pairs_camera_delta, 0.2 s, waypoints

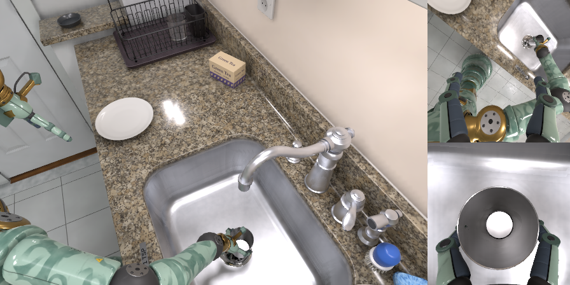R 83 293 812, 54 22 81, 56 63 -54, 61, tips 0 -37 97, 0 35 97. L -308 -22 518, 28 50 82, 85 27 -45, 83, tips 0 50 96, 0 -49 97. Camera 913, -6 -62 -78

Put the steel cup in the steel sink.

R: position x=+1 y=+11 z=+13 rotation rx=+0.0 ry=+0.2 rz=+0.5 grip=-15 thumb thumb_x=+0 thumb_y=+21 thumb_z=-1 index index_x=+0 index_y=-31 index_z=-6 | L: position x=+0 y=+0 z=+0
